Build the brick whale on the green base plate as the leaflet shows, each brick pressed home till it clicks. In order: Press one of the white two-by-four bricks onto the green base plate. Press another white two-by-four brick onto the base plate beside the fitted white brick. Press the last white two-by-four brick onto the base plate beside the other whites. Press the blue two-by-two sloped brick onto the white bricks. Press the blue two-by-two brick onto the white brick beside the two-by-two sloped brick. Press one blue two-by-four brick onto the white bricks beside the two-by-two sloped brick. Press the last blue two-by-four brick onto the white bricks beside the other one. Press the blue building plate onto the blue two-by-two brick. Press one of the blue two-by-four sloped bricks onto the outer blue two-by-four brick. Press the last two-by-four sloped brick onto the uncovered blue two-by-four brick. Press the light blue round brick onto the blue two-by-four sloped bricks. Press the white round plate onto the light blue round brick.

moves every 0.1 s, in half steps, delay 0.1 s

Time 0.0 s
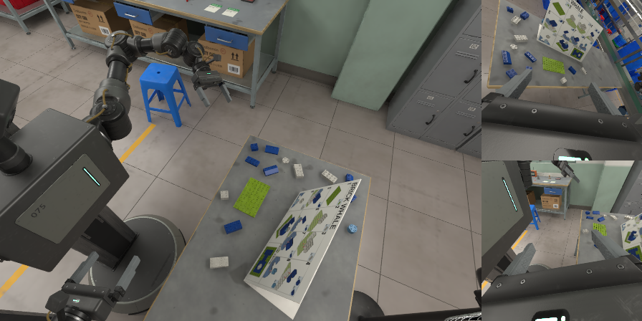C555 R428659286519531593597478488110e381675183 L483661428549546426436461434110e382639481

hold
R500498500 L500498500
R500490500e500490500 L500490500e500490500
R500480500e500480500 L500480500e500480500
R500470500e497468500 L500468500e500468500
R499462499e497460500 L499460499e500460500
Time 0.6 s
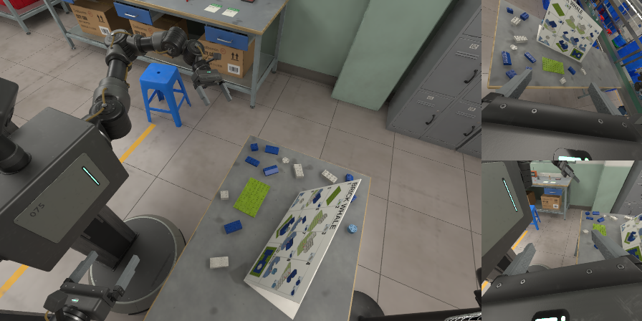C555 R428657286519531593597478488110e381673183 L483659428549546426436461434110e383637481

R499452499e500452500 L500452500e500452500
R500444500e504448498 L500444500e500450500
R500446500e506450500 L500446500e500452500
R500452500e503454500 L500452500e500456500
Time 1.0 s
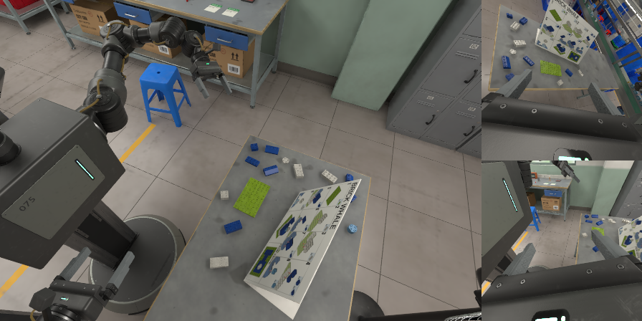C555 R428648286519531593597478488110e381664183 L483650428549546426436461434110e383628481

R500454500e500456500 L500456500e500458500
R500454500e500456500 L500456500e500456500
R500458500e500458500 L499458499e500456500
R500460500e497460500 L499460499e499458499
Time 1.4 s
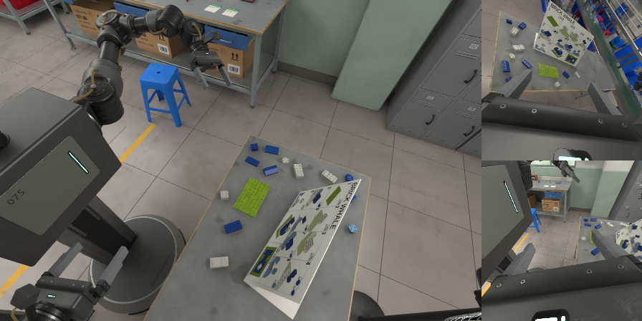C555 R428638286519531593597478488110e382654183 L483640428549546426436461434110e383619481

R500458500e500458500 L500458500e500458500
R500458500e500458500 L500456500e500458500
R500458500e500458500 L500458500e500458500
R500458500e500458500 L500456500e500458500
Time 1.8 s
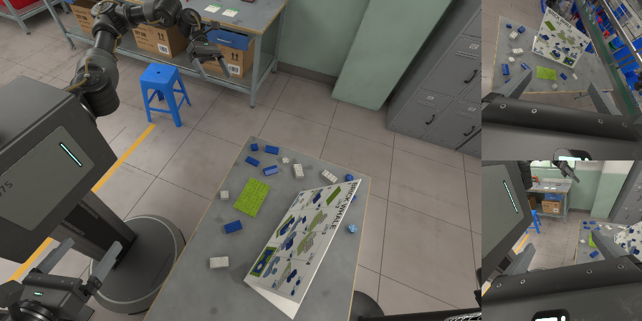C555 R428629286519531593597478488110e382646183 L483631428549546426436461434110e383610481

R499458499e500458500 L500458500e500458500
R499460499e500460500 L500460500e500460500
R500462500e500462500 L500462500e500462500
R500462500e500462500 L500462500e500462500
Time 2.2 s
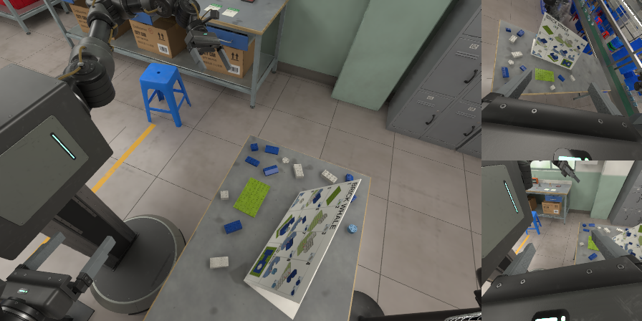C555 R428621286519531593597478488110e382637183 L483623428549546426436461434110e383602481

R500464500e499462501 L500464500e500462500
R500456500e500458500 L500458500e500458500
R500456500e500456500 L500456500e500456500
R500458500e500458500 L499458499e500458500
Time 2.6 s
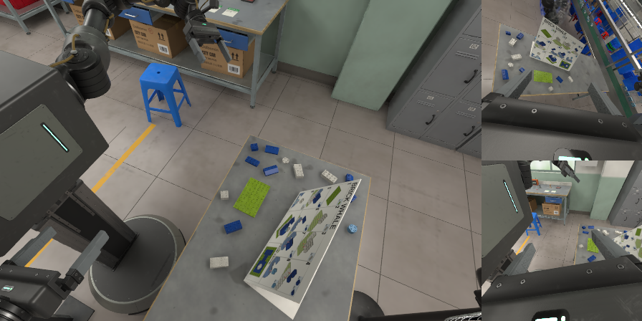C555 R428613286519531593597478488110e382629183 L483615428549546426436461434110e383593481

R500458500e500458500 L499456499e500458500
R500456500e500456500 L500456500e500458500
R500460500e497460500 L499460501e500458500
R499468499e493464502 L500470500e497460500
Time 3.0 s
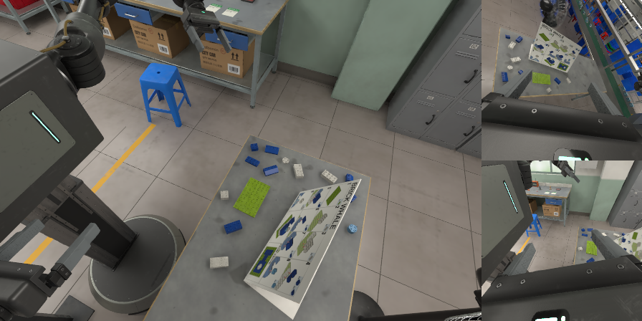C555 R428604286519531593597478488110e382620183 L483606428549546426436461434110e383585481

R499480499e494476500 L500478500e500468500
R500490500e497488500 L500488500
hold
hold
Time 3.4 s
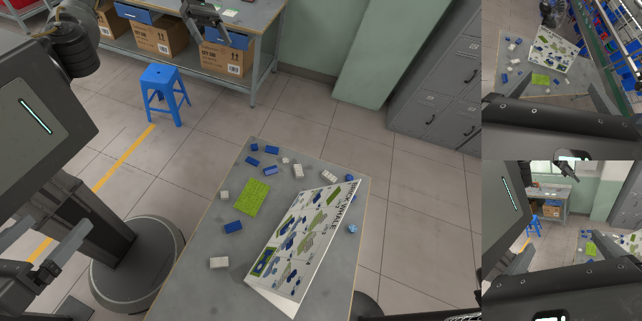C555 R428600286519531593597478488110e381615183 L483602428549546426436461434110e382578481

R500498500
hold
hold
L501504499501500501460
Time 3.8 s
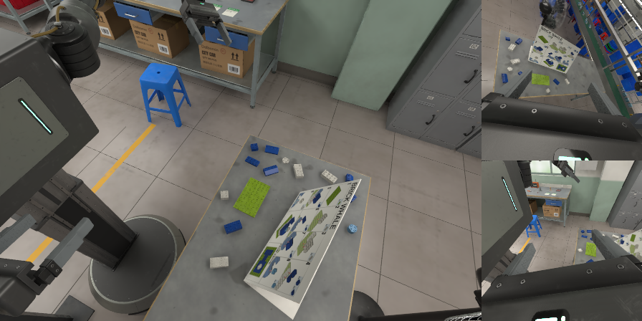C555 R428599286519531593597478488110e381615183 L483602428549546426436461434110e382578481

L503514497504498501460
L507530493506496503460
L511548491510494504460
L515568490513492507469
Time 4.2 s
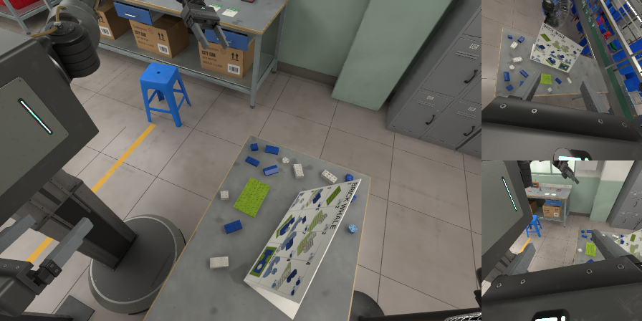C555 R428599286519531593597478488110e381615183 L484606427550549428438462431071e383578481

L518584487516490507500e528508502
L524600484520488508500
L525610482521486509500
L526618481523486511500
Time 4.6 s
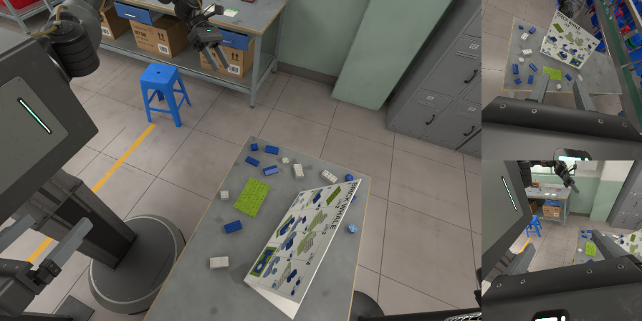C555 R428599286519531593597478488110e381615183 L488624425551560438445468423046e389579482

L526616481521486509500
L526616481521486509500e574518501
L524616481521486509500
L525616480523486511500
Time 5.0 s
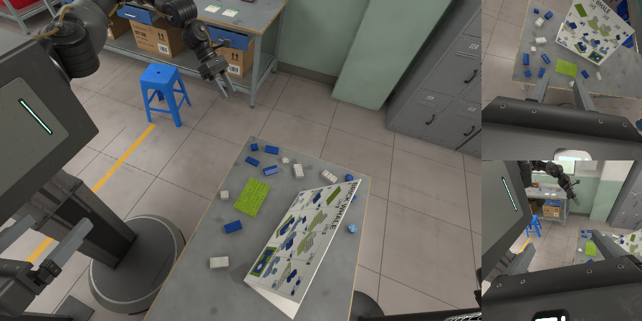C555 R428599286519531593597478488110e381615183 L493648421552571453455476414046e402581482

L526614481523486511500
L525614482521486509500
L525612482521486509500
L521606484521486509500
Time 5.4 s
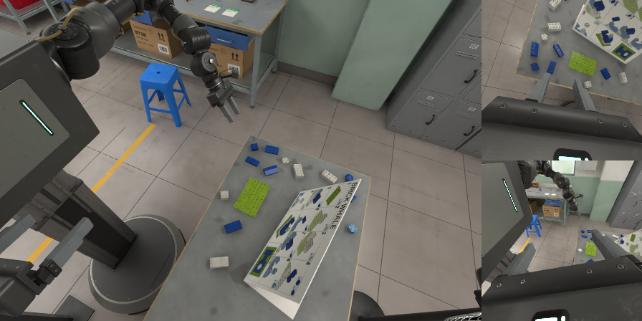C555 R428599286519531593597478488110e381615183 L499671417550581469464487407046e423585479

L518598487520488508500
L512582490516490507500
L511562491513492504500e564522467
L508540494509494503500
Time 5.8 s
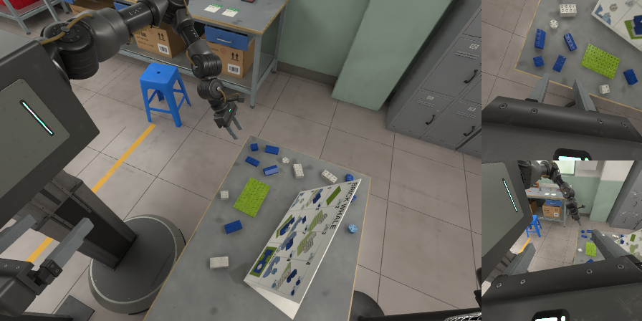C555 R428599286519531593597478488110e381615183 L502690414547586484472497404046e442592472

L506524497
hold
L500502500501500501500
hold
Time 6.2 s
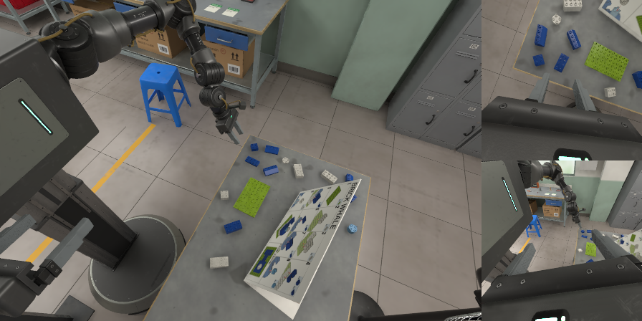C555 R428599286519531593597478488110e381615183 L503695414547587487474500403046e448594468

hold
hold
B500500502
B500500508
B500500518
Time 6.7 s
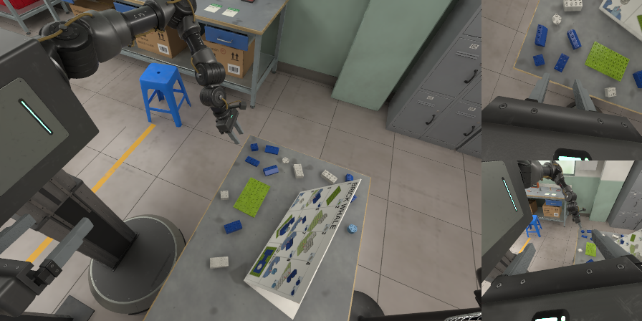C555 R428599286519531593597478488110e381615183 L503695414546588488474500403046e448594468

B500500529
L497500503 B500500539
B500500547
R500500503 B500500555
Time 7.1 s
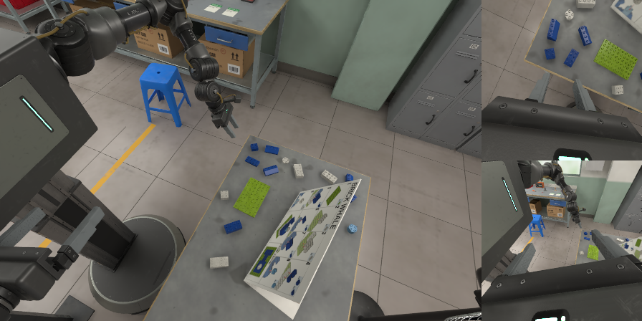C555 R431599291512531594597478495110e392615186 L497695424547588491481500402046e438594474

L499500501 B500500562
L499500501 B500500569
B500500574
B500500578
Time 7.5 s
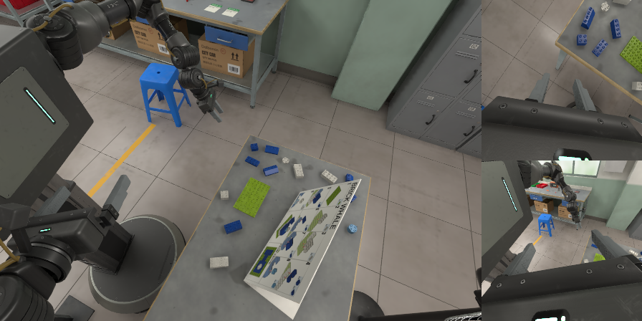C555 R438599305495531595597478512110e418615194 L479695447548588499499500400046e412594486

R499500501 L499500501 B500500583
B500500585
B500500586
B500500585
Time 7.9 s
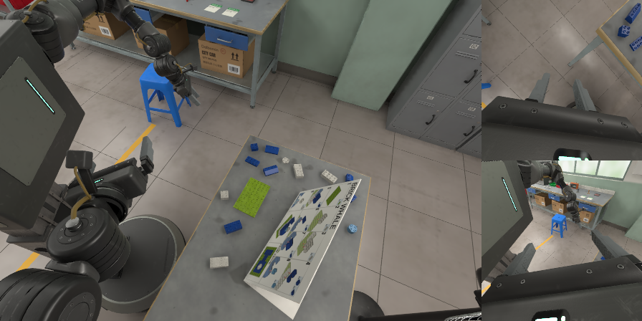C555 R442599325473531591591478534110e449615212 L449695473547588511522500402046e375594495

B500500585
B500500583
B500500578
B500500574
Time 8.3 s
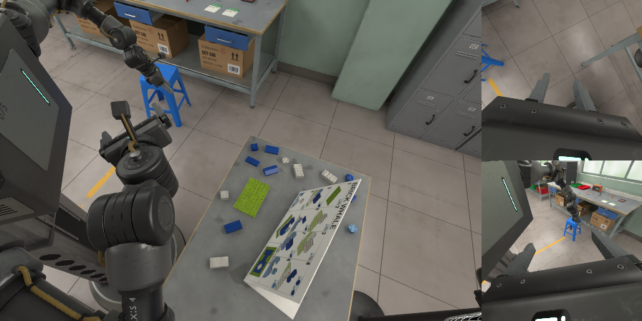C555 R442599346452531582580478555110e475615238 L413695491543588521545500411046e336594495

B500500568
B500500561
B500500553
B500500546
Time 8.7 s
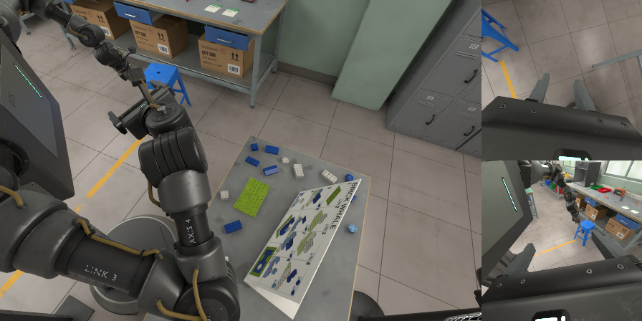C555 R438599363437531571568478570110e492615263 L381695499538588530562500421046e305594487

L503500500 B500500537
B500500528
B500500517
R503500497 L504498498 B500500508
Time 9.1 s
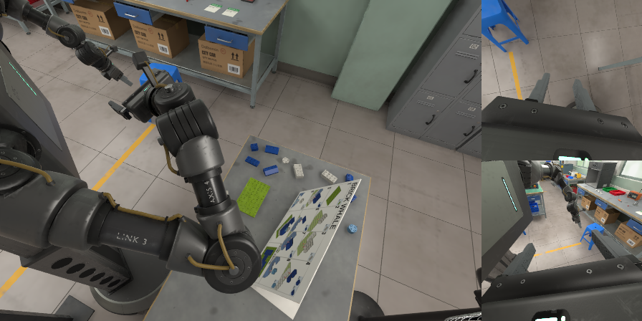C555 R434599371429531563559478578110e500615279 L362695501534588534570500429046e288594481

B504500501
B513500499
R503500500 B524500499
L504504504 B534500500
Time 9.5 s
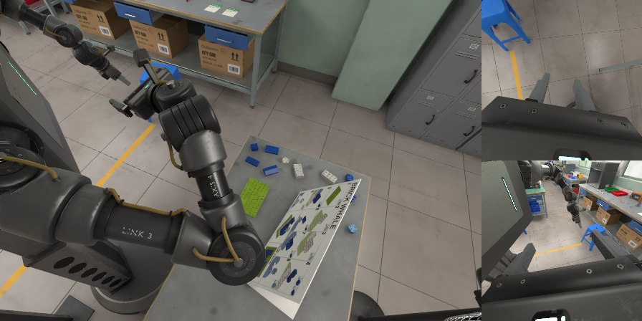C555 R435599373428531562558477578110e502615282 L361694501534587534571500430046e288594481

B543500500
L503504503500500500500 B552500499
B558500499
B564500499
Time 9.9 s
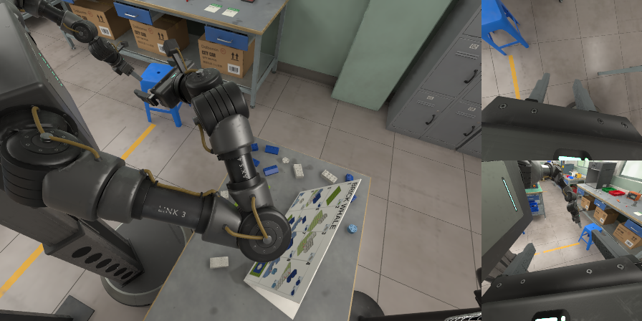C555 R449599384428531562558478578110e515615292 L375695512534588534571500430046e301594491

B567500500
B571500500
B573500500
B571500499
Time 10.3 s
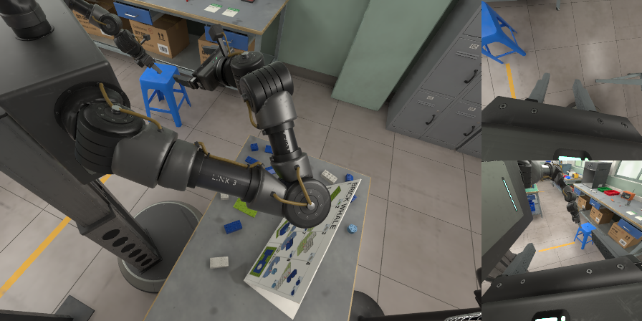C555 R471599400428531562558478578110e537615309 L397695529534587535571500430046e323594508

B569500499
B565500499
B560500500
L499498499 B554500500
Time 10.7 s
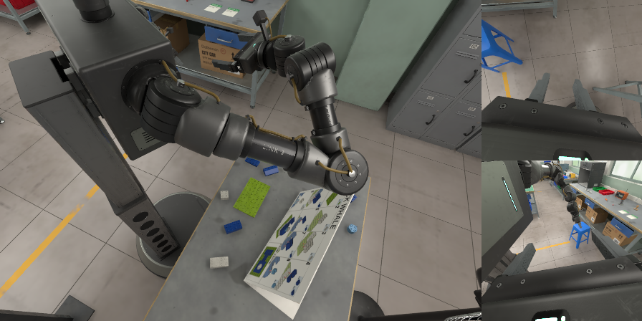C555 R494599418428531562558478578110e560615326 L421695547534588534571500430046e346594526

B546500500
B537500500
B527500500
B517500500
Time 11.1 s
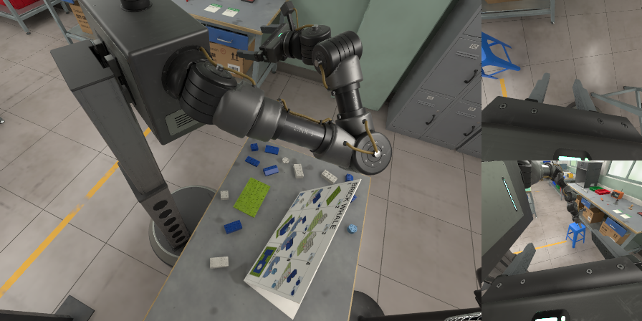C555 R510599431428531562559478578110e575615338 L437695559534588534571500430046e362594538

B506500499
B501500496
B499500490
B500500482
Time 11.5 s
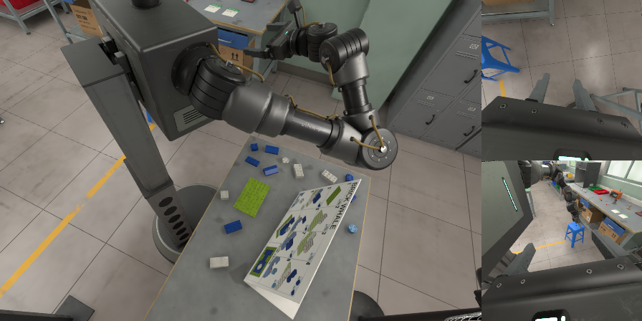C555 R513599432429531563559478578110e579615340 L441695561534588534571500429046e366594541

B500500475
L506500500 B500500468
B500500461
L501498499 B500500455
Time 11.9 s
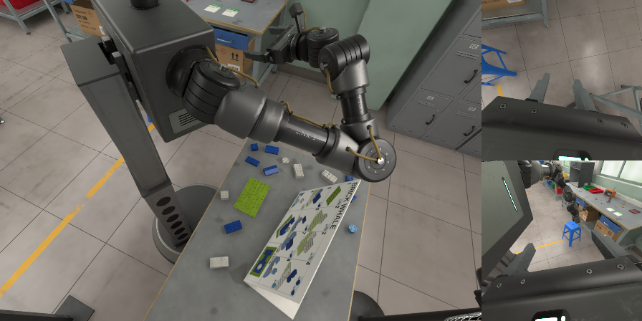C555 R515599427433531567564478574110e575615331 L451695561536588532566500425046e376594545

R498498496 B500500449
B500500443
R501500499 B500500437
L503500500 B500500433
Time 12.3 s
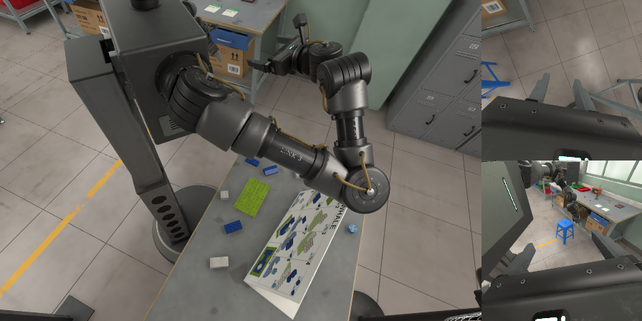C555 R519599415443531576574478564110e564615311 L475695556541587526554500416046e398594552

L501500499 B500500429
B500500425
B500500420
B500500417
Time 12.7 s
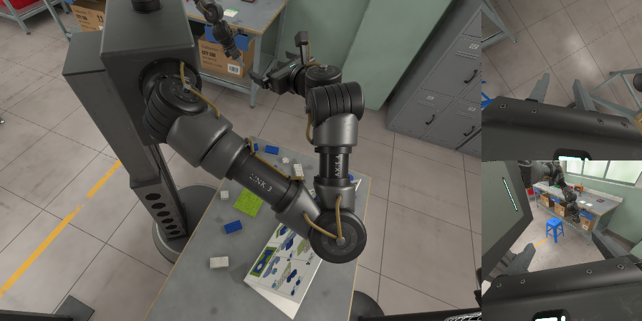C555 R521599398460531586585478548110e544615287 L507695545545587518536500407046e431594557

L501498499 B500500416
B500500414
R499500499 B500500412
L499500499 B500500411
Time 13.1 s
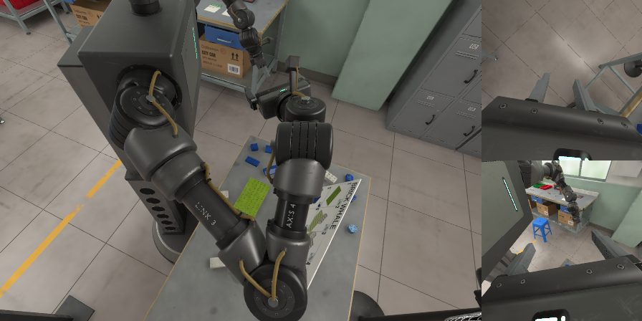C555 R520599377482531593594478526110e515615264 L542695523548587506513500401046e470594553

B500500411
B500500411
B500500413
B500500414
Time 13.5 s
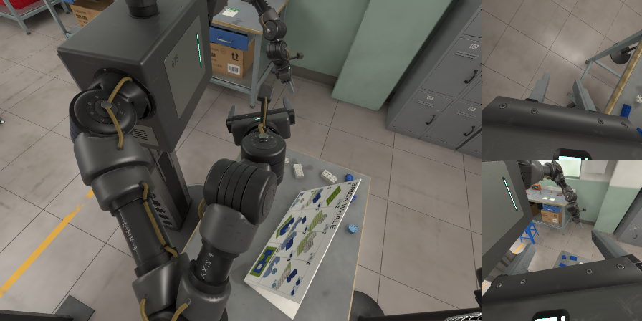C555 R512599356506531595598478501110e479615248 L571695492548588494487500401046e509594539

B500500416
B500500419
B500500422
B500500427
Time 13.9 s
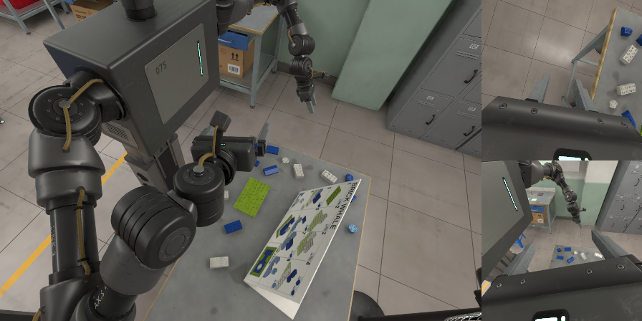C555 R501599339529531591595478477110e442615242 L590695457545588482464500407046e542594517

B500500431
L500500503 B500500436
B500500441
B500500447
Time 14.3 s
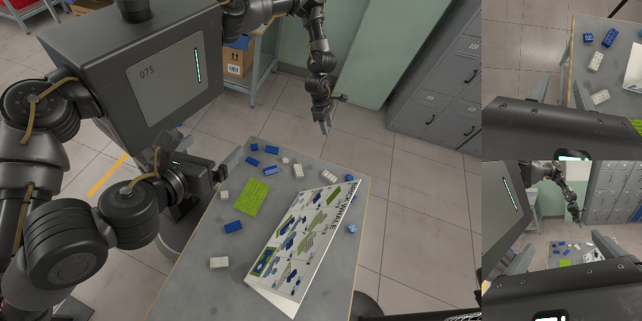C555 R488599327546531583588478459110e411615244 L599695425541588474446500416046e564594493

B500500453
R501500501 L499500501 B500500459
B500500466
L500500503 B500500473
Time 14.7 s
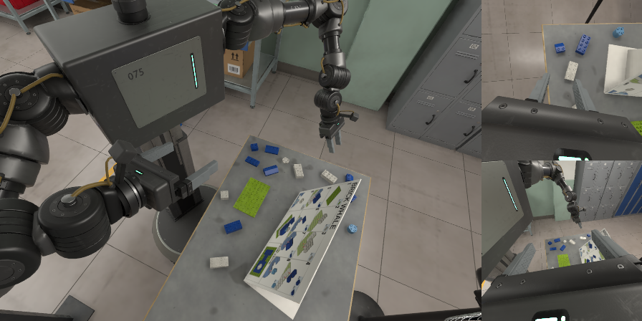C555 R478599321558531575582478447110e390615249 L602695401537588468434500425046e577594474

B500500479
B500500486
R501500501 L500500503
hold
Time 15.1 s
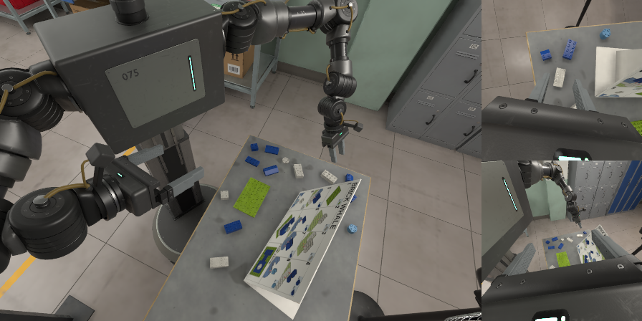C555 R473599318562531572578478442110e381615252 L602695391534588466430500429046e582594465

hold
hold
hold
hold
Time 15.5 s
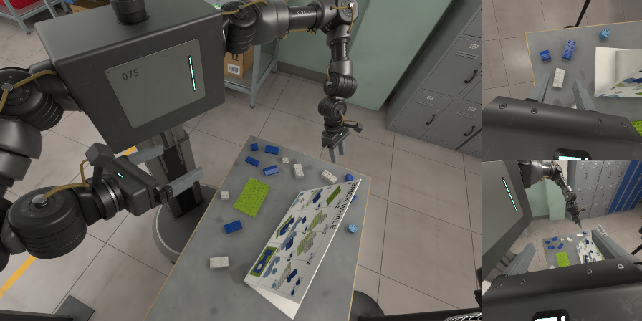C555 R473599318563531571578478441110e381615252 L602695391534587466429500429046e582594465

L500508500
L501518499
L503536497
L503552494
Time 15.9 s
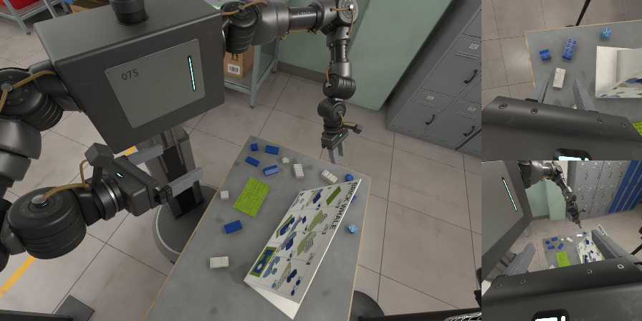C555 R473599318563531572578478441110e381615252 L602697391534587466430500429046e582595465

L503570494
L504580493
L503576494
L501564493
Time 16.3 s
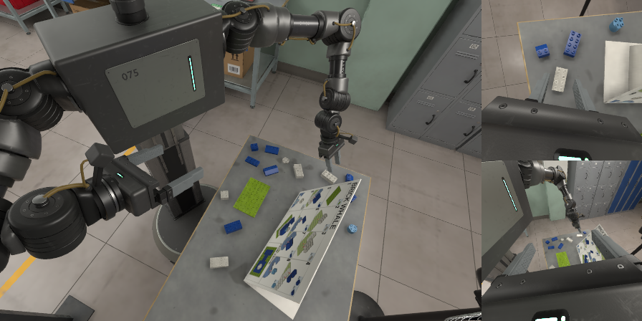C555 R473599318563531572578478441110e381615252 L603712390534588466429500429046e584601457

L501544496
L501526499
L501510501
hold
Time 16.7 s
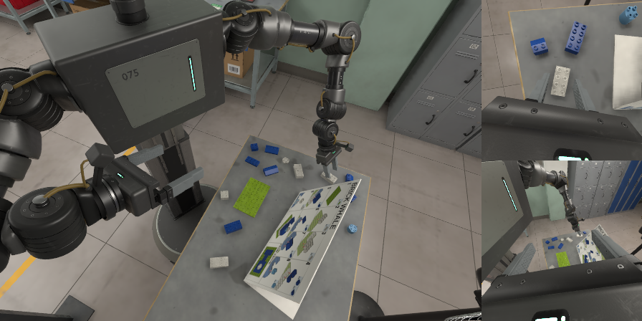C555 R473599318563531572578478441110e381615252 L603720389534588466430500429046e585607452

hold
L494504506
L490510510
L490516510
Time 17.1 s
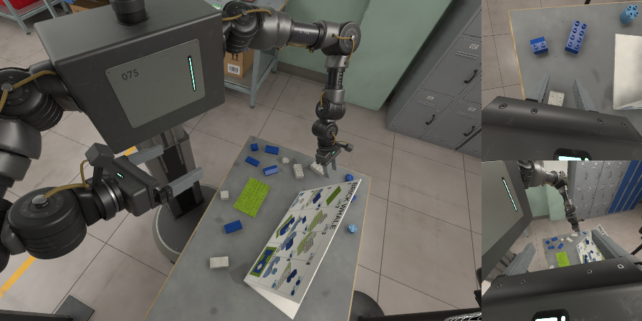C555 R473599318563531572578478441110e381615252 L603721390534587466430500429046e585608451

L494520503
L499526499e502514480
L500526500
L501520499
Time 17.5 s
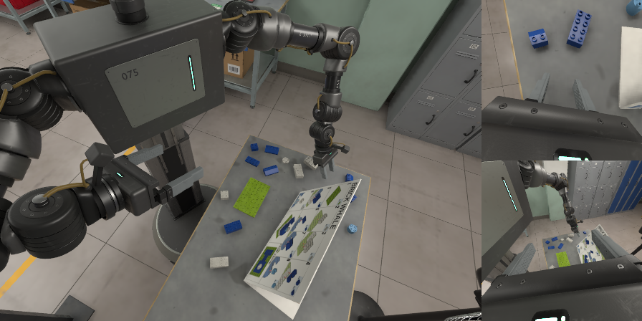C555 R473599318563531572578478441110e381615252 L602725390534587466430500429046e585610450

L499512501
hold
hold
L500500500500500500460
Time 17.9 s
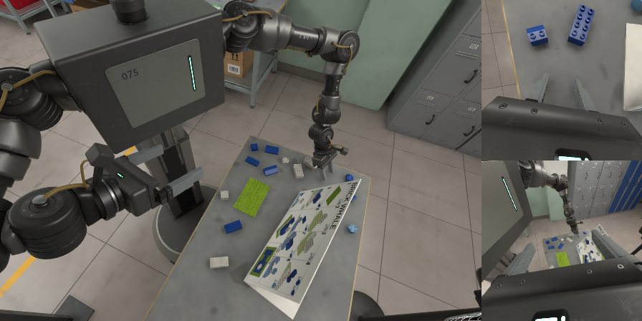C555 R473599318563531572578478441110e381615252 L602727390534587466430500429046e585612448

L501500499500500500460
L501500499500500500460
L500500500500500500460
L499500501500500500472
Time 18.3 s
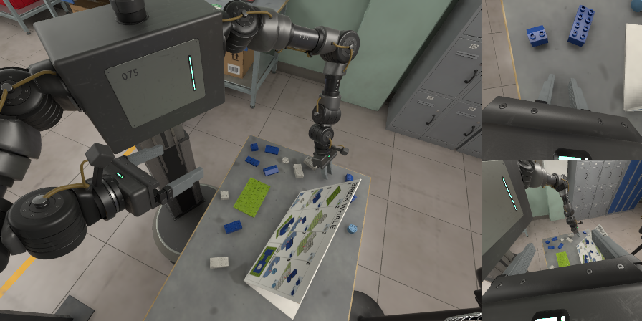C555 R473599318563531572578478441110e381615252 L602727390534587466430500429020e585612448

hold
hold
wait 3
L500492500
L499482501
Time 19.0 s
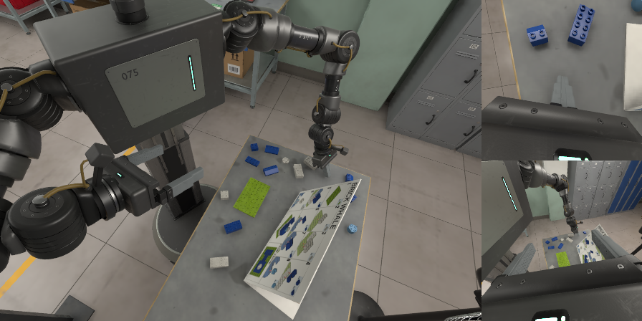C555 R473599318563531572578478441110e381615252 L602728390534588466430500429000e585612448

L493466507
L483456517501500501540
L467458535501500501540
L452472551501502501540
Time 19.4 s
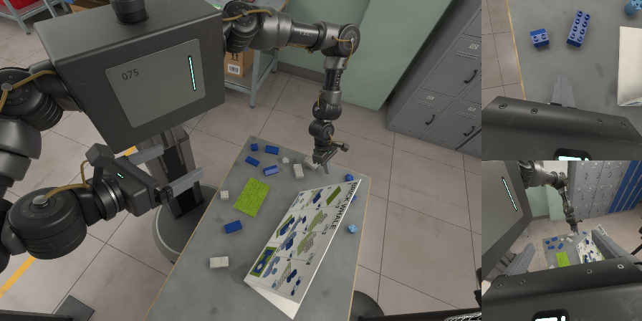C555 R473599318562531572578478441110e381615252 L600722392534588466430500429000e585608452

L443492562503502503534
L445506561
L459512546503500503500
L472512529
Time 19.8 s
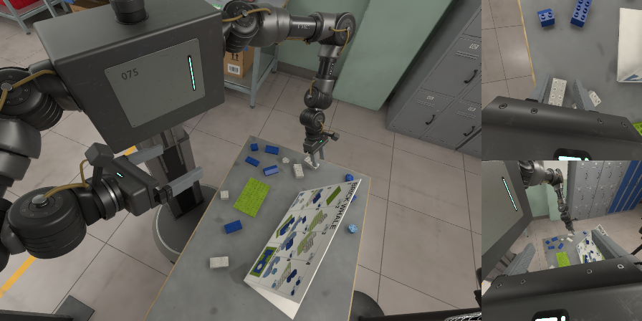C555 R473599318562531572578478442110e381615252 L590719403533589467429500430046e582604461

L488506513
hold
hold
hold
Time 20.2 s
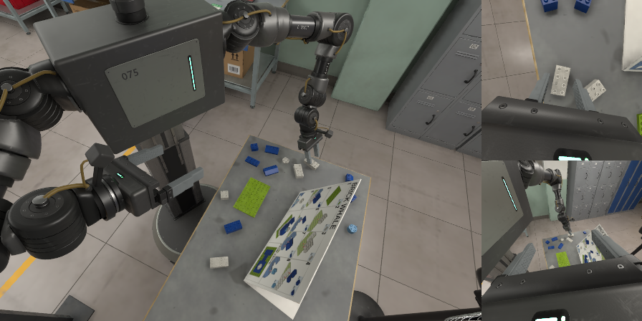C555 R473599318563531572578478441110e381615252 L586720407532589468429500430046e581605463

L503514497
L503528497
L501534496
L500530497
L500520500
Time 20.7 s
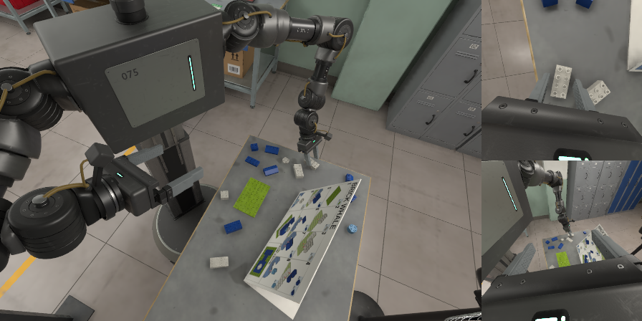C555 R473599318563531572578478441110e381615252 L587725406532589468429500430046e582608460

L499512501
hold
hold
hold
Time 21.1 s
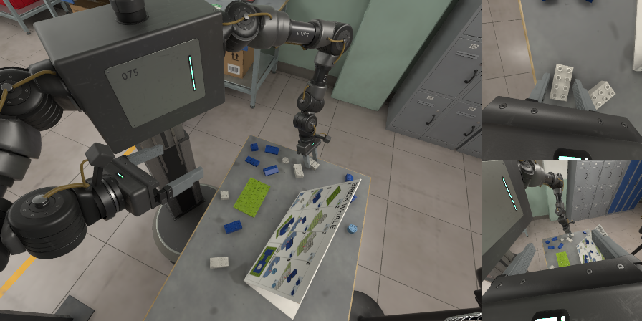C555 R473599318563531572578478441110e381615252 L587728406532589468429500430046e582610458

L500500500500500500460
L500500500500500500460
L500500500500500500460
L500500500500500500468
hold
